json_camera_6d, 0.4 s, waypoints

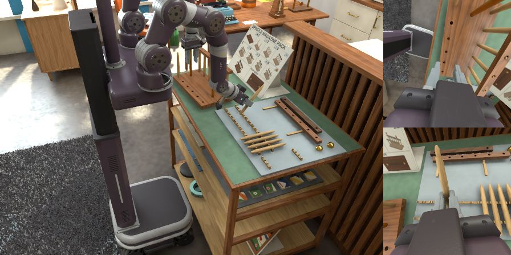R 264 -117 1413, 68 29 67, 48 52 -71, 14. L 1 -346 1567, 0 77 64, 89 -29 35, 34. Base. Camera 908, -1 -79 -62
{"right": {"position": [0.264, -0.117, 1.413], "rotation": [0.557, -0.802, -0.217, 0.476, 0.522, -0.708], "gripper": 0.014}, "left": {"position": [0.001, -0.346, 1.567], "rotation": [-0.450, -0.568, 0.689, 0.893, -0.285, 0.348], "gripper": 0.034}, "base": [0.000, 0.000, 0.000]}

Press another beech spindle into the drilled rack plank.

{"right": {"position": [0.253, -0.160, 1.444], "rotation": [0.268, -0.864, -0.425, 0.558, 0.499, -0.663], "gripper": 0.000}, "left": {"position": [0.065, -0.282, 1.483], "rotation": [-0.450, -0.555, 0.700, 0.893, -0.284, 0.349], "gripper": 0.034}, "base": [0.000, 0.000, 0.000]}
